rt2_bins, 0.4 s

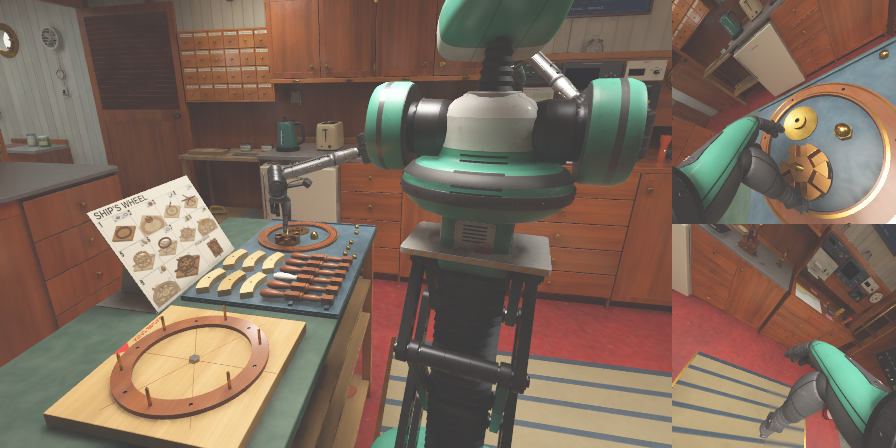R 596 13 471, 0 0 -100, 100 0 0, 96, tips 15 -12 123, 21 106 124, 4 106 125, -13 107 122, -28 104 102. L 271 676 77, 0 -1 -100, -88 -48 0, 96, tips 15 12 123, 24 -105 124, 6 -106 125, -10 -40 67, -21 -39 59. Base. Camera -876 -69 558, 85 40 -34, 42 -91 -2

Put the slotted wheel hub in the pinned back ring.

0 128 128 128 128 128 128 0 128 128 128 128 128 128 128 128 128 128 128 128 128 128 128 129 126 116 129 129 139 0 128 128 128 128 128 128 128 128 128 128 128 128 128 128 128 128 128 128
